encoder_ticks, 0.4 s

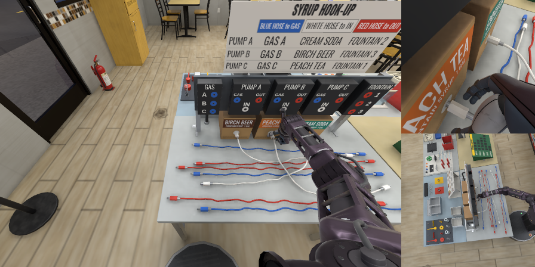R joints 42 47 -39 53 42 -62 110, 571 -457 60, 46 33 -82, -12 -90 -43, 46, tips 12 11 104, 20 68 105, 5 70 105, -8 34 52, -18 33 48. Torso joints 722. Base. Head -9 49. Camera 128 -15 661, 65 -10 -75, -15 -99 0
2526,2578,1610,2649,2529,1341,3296,46,12,11,104,20,68,105,5,70,105,-8,34,52,-18,33,48,722,0,0,2048,1949,2601

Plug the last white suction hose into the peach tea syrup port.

2521,2611,1598,2694,2550,1325,3313,44,12,11,104,20,67,105,6,68,105,-8,34,55,-18,33,50,722,0,0,2048,1949,2600
